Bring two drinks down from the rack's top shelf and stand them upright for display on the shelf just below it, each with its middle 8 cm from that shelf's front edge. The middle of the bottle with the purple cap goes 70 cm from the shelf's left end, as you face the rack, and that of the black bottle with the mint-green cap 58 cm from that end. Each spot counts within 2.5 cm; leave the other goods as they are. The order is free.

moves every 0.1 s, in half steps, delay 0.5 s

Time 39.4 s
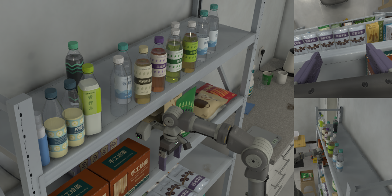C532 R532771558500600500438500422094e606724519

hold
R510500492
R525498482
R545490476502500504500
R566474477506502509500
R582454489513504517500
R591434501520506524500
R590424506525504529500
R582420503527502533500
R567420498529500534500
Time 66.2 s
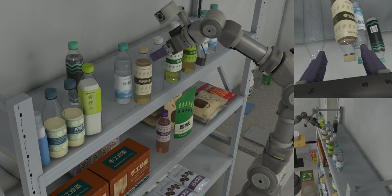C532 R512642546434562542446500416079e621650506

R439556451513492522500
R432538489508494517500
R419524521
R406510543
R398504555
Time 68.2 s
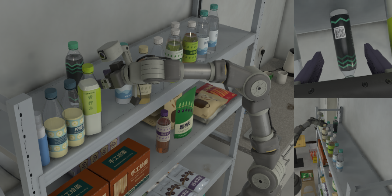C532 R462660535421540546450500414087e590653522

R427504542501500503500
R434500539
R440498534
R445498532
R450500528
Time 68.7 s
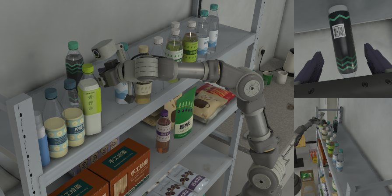C532 R456660539421540546449500414087e585655524

R457500525
R472498516
hold
hold
R503498499502500501460
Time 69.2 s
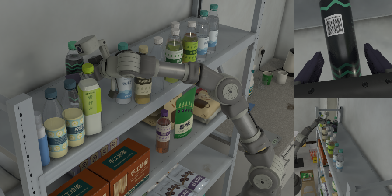C532 R442661547421540546449500414087e570663529

R503498499500500500460
R502500501500500500460
hold
hold
R500498500500500500460
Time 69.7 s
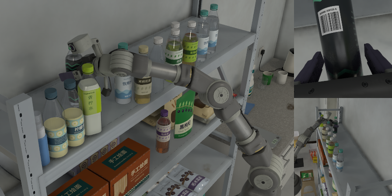C532 R438661549421539546450500414087e563668529

R500498500500500500490
R500498500500500500490
R503496499500500500490
R503490499
R503482499
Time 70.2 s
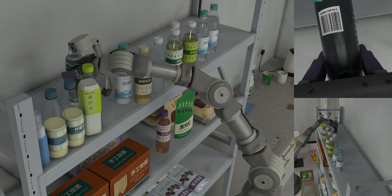C532 R438661549421539546450500414065e563667530

R503474499
R503474499
R503478499
hold
hold
hold
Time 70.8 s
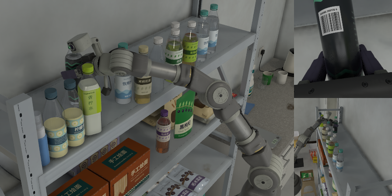C532 R437660549421540546450500414065e562668529

hold
hold
hold
R505496499
hold
hold
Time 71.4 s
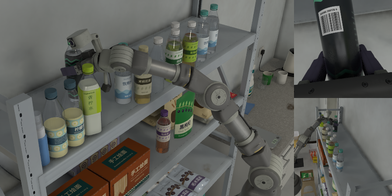C532 R437657549421540546450500414065e561669528

R503496499
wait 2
R522496487
R545494476
R573494460
R594494450e604440491
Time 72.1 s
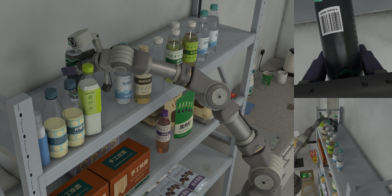C532 R438657549421540546450500414065e561669528

R603496443500500500500
R604498441
R604500441
R604498441
R605498440
